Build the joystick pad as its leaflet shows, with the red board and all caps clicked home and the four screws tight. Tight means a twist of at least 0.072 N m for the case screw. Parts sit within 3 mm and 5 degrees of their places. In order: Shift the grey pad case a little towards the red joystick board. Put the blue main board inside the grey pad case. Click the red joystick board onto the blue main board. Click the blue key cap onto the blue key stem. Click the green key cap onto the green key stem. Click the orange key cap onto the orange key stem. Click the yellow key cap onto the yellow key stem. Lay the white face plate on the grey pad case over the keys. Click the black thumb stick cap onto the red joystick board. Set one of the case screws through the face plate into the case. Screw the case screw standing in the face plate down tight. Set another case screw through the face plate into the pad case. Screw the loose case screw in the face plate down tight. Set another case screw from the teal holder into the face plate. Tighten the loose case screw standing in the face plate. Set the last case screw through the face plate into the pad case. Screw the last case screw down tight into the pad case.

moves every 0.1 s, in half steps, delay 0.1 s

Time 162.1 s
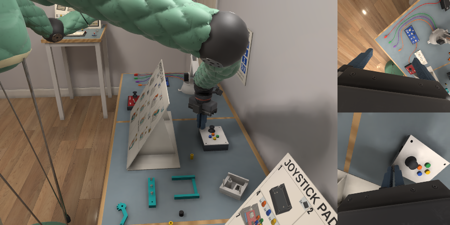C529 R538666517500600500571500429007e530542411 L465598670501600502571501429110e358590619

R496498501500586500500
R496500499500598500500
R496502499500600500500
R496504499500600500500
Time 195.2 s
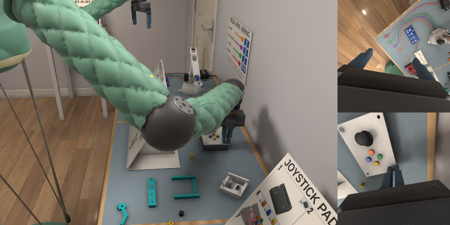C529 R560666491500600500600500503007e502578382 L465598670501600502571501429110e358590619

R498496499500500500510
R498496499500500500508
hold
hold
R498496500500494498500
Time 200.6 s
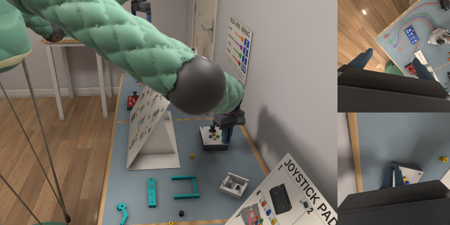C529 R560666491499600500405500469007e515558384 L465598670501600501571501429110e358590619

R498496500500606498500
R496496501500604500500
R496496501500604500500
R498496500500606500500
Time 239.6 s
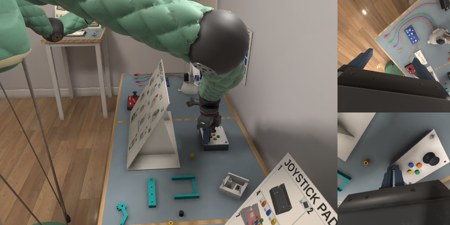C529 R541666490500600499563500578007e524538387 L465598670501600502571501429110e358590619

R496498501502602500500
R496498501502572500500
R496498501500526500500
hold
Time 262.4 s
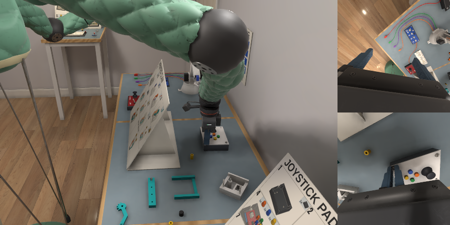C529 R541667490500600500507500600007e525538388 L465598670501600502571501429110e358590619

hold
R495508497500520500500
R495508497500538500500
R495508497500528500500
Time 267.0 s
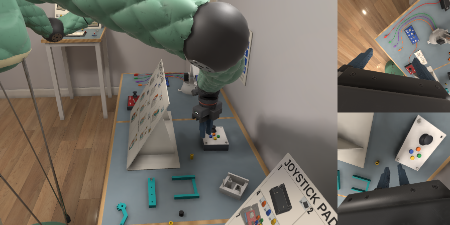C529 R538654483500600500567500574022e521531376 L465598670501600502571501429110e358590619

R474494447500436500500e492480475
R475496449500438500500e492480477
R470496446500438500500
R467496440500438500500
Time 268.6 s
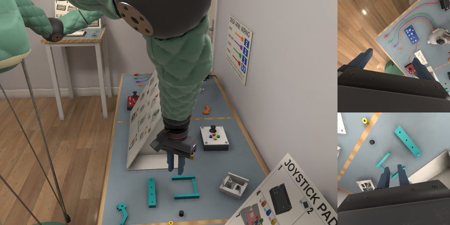C529 R509653430501600500407501536022e499506342 L465598670501600502571501429110e358590619

R460496463500436500500
R461496475500438500500
R464498486498438500500
R463498509498438500500
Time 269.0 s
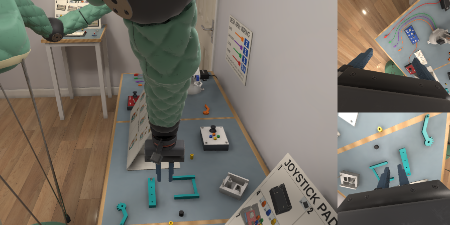C529 R500653422500600500402500482022e497503340 L465598670501600502571501429110e359590619

R465498533500438500500
R467500558500438500500
R470504578500438500500
R476518578500446500500
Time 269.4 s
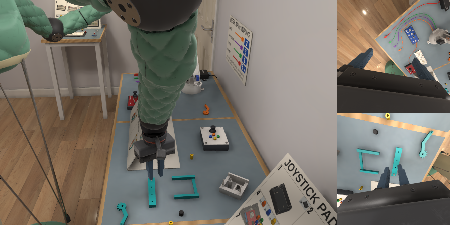C529 R493654434500600500421500439022e502510345 L465598670501600502571501429110e359590619

R479530565500456500500e545560557
R486536536500476500500e534546547
R494538516e523538535
R495526503500498500500e513524519
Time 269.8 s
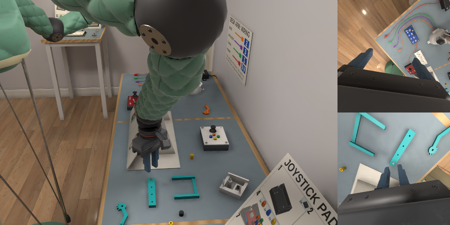C529 R491661443500600500435500424022e508520353 L466598670501600502571501429110e359590619

R497512497
hold
R496500499
hold
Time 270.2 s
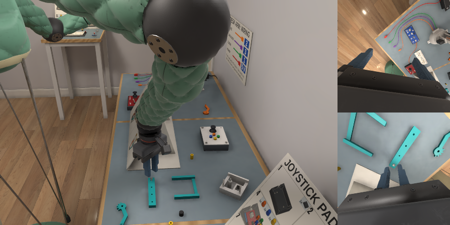C529 R491664443500600500435500424022e509521354 L465598670501600502571501429110e358590619

hold
hold
hold
hold
R496508501
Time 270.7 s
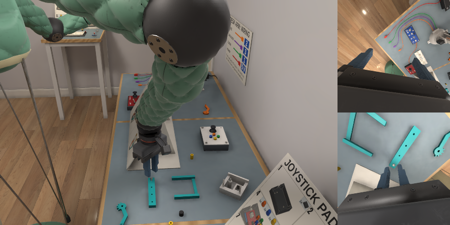C529 R491664443500600500435500424022e509521354 L465598670501600502571501429110e358590619

R496518501
R498522500
R498520500
R498514500
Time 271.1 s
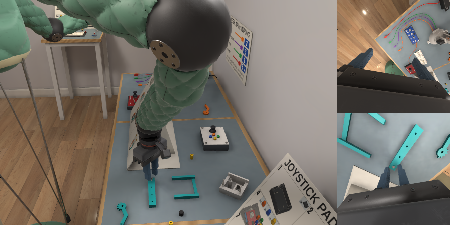C529 R490669443500600500435500424022e510524356 L465598670501600502571501429110e358590619

R498508499
hold
hold
hold
R498498500500500500478
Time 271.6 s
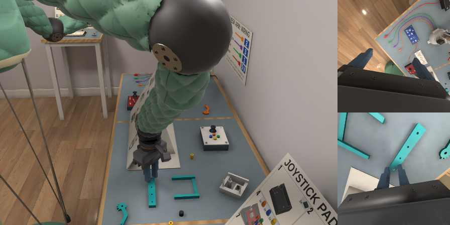C529 R490670443500600500435500424022e510525357 L465598670501600502571501429110e358590619

hold
hold
hold
hold
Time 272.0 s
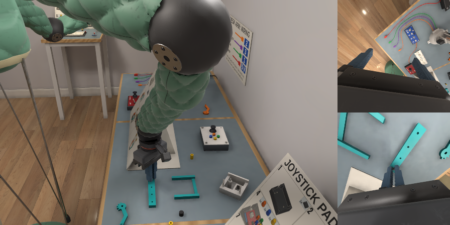C529 R491670443500600500435500424007e510525357 L465598670501600502571501429110e358590619

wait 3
R496480499
R498460499
R501436496
R508420490
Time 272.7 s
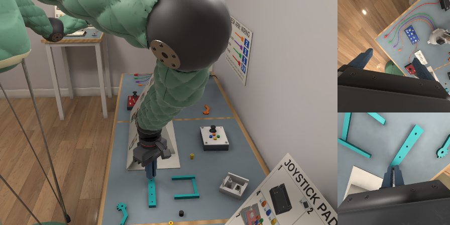C529 R491665443500600500435500424007e508520353 L465598670501600502571501429110e358590619

R532426471
R555446449
R573470437
R579486437
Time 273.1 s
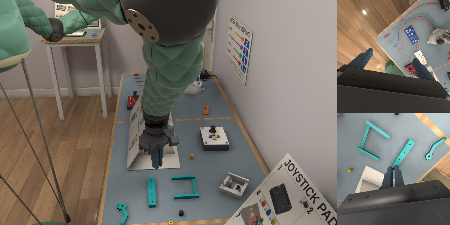C529 R500651435500600500435500424007e500507343 L465598670501600501571500429110e358590619

R591494453500492498500
R592496479500482498500
R587496520500470498500
R578496557500462500500
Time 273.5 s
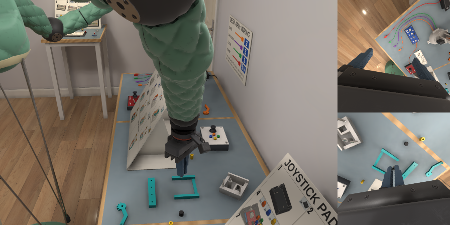C529 R523650428500600500446500416007e499505342 L465598670501600502571501429110e359590619

R565496581500458500500
R553496590500458498500
R544496596500458498500e551552566
R537496598500458498500
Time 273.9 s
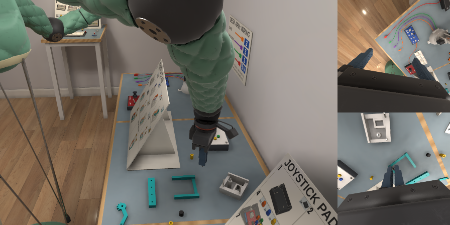C529 R535650447500600500475500403007e508515352 L466598670501600502571501429110e358590619

R539494606500456498500
R535498601500458500500
R533498601500458500500
R531496600500460498500
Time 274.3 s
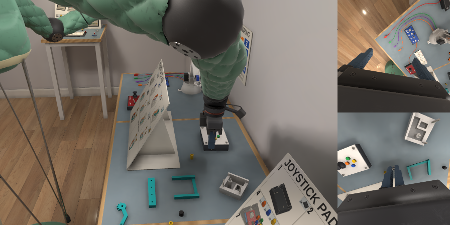C529 R543650467500600500504500400007e518524368 L465598670501600502571501429110e358590619

R531496601500458500500e543536592
R531496601502456500500
R531496600501454498500
R529496602500450498500
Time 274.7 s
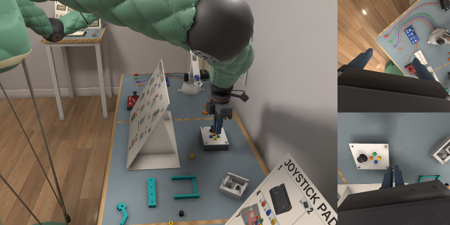C529 R551650489500600500536500407007e525531386 L465598670501600502571501429110e358590619

R527496602500448500500
R525500601500446500500
R521516583500452498500
R515528568500462498500
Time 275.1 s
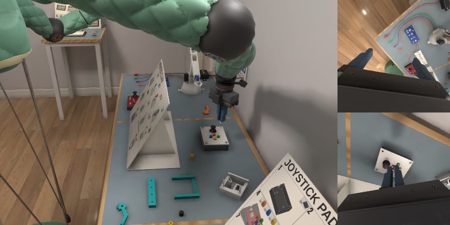C529 R558652514500600499573500431007e531537405 L465598670501600502571501429110e358590619

R507536535501480498500e508524566
R500534510e502522543
R498522499
R495512497500500500500
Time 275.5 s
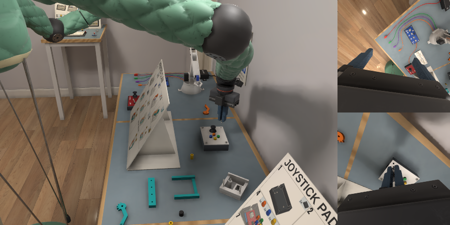C529 R559660519500600500579500438007e531540412 L465598670501600502571501429110e358590619

hold
hold
R498498500
hold
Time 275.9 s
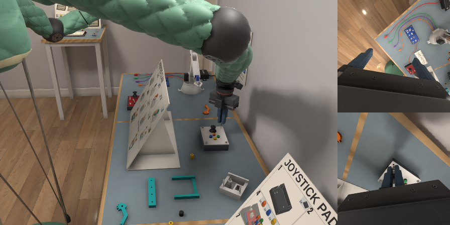C529 R559661519500600500579500438007e531540412 L465598670501600502571501429110e358590619

hold
hold
hold
hold
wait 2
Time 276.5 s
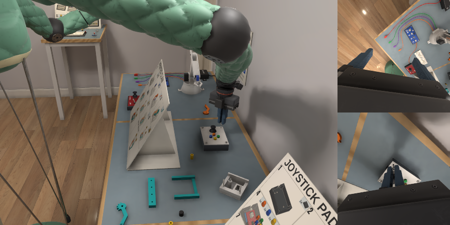C529 R559661518500600500579500438007e531540412 L465598670501600502571501429110e358590619

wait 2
R496502501
R496508501
R496508501
R498504499
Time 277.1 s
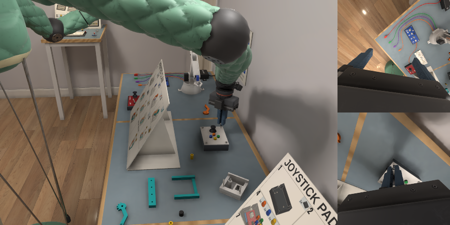C529 R559663519500600500579500438007e531541413 L465598670501600502571501429110e358590619

R498502499
R498502499
R498502500
R498502500
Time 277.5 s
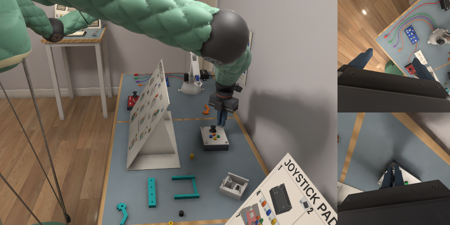C529 R559664519500600500579500438007e531542413 L465598670501600502571501429110e358590619

R498502499
R496502499
R496506499
R496508499
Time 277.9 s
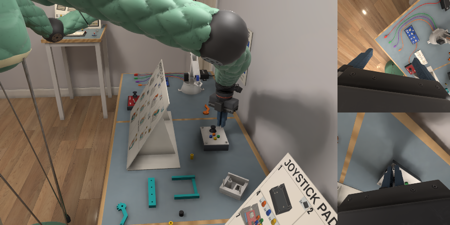C529 R559665519500600500579500438007e531543414 L465598670501600502571501429110e358590619

R498504500
hold
hold
R498500500500510500500
R498500500500526500500
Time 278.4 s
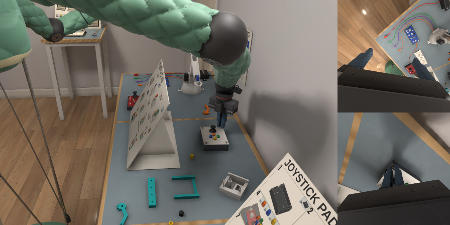C529 R559666519500600500577500436007e531543414 L465598670501600502571501429110e358590619

R498500500500560500500
R498500500500592500500
R498500499500604498500
R498500499500606498500
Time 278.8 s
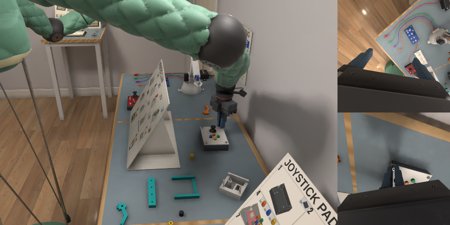C529 R559666519500600500536500407007e530545413 L465598670501600502571501429110e358590619

R498500499500606500500e497516513
R498500499500608500500
R498500499500606498500
R498500499500608498500
